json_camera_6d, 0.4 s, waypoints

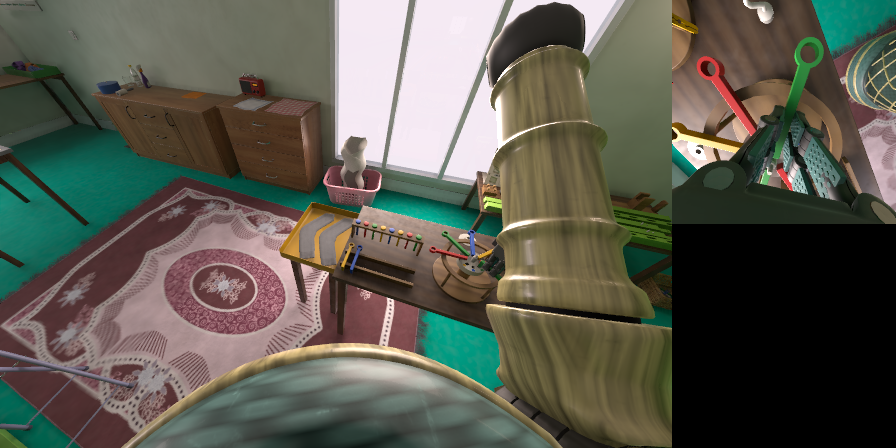R 567 160 819, 0 69 73, -91 31 -28, 11. Base. Head -8 46. Camera 870, 0 -69 -72
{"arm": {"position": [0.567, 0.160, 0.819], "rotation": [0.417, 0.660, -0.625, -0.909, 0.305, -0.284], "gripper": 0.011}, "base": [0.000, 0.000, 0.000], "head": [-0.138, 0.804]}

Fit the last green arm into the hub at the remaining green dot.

{"arm": {"position": [0.566, 0.161, 0.821], "rotation": [0.418, 0.659, -0.625, -0.908, 0.306, -0.285], "gripper": 0.000}, "base": [0.000, 0.000, 0.000], "head": [-0.135, 0.805]}
